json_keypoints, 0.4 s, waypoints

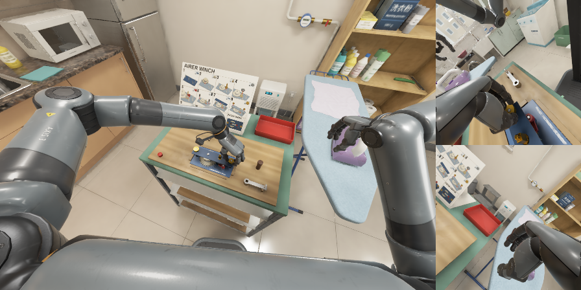R 461 -366 233, 0 1 -100, 99 -17 0, 38, tips 17 19 124, 26 74 125, 6 74 125, -13 40 67. L 460 -26 74, 1 0 -100, 38 92 1, 17, tips 20 -30 123, 25 -63 124, 6 -63 124, -13 -42 57. Camera 125 7 614, 61 5 -79, 8 -100 0
{"right": {"points": [460.5, -366.8, 353.2, 432.4, -360.7, 233.1, 489.7, -370.6, 233.3], "thumb": [17.2, 19.4, 123.7], "index": [26.0, 74.1, 125.1], "middle": [5.6, 73.9, 124.8], "ring": [-13.1, 40.3, 66.8]}, "left": {"points": [459.6, -26.3, 193.8, 467.5, -8.7, 73.9, 453.3, -42.9, 73.7], "thumb": [19.8, -29.5, 123.0], "index": [25.0, -63.5, 124.1], "middle": [5.6, -62.7, 123.6], "ring": [-13.5, -42.0, 57.1]}}

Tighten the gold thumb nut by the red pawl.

{"right": {"points": [460.5, -367.7, 352.8, 432.3, -361.6, 232.7, 489.7, -371.5, 232.9], "thumb": [17.2, 19.3, 123.7], "index": [25.8, 74.2, 125.1], "ring": [-13.2, 40.6, 66.8]}, "left": {"points": [457.6, -27.2, 194.5, 464.9, -19.2, 74.5, 452.5, -35.1, 74.4], "thumb": [18.3, -64.1, 106.8], "index": [24.0, -46.3, 118.1], "middle": [5.6, -48.5, 116.5], "ring": [-13.4, -42.6, 56.4]}}
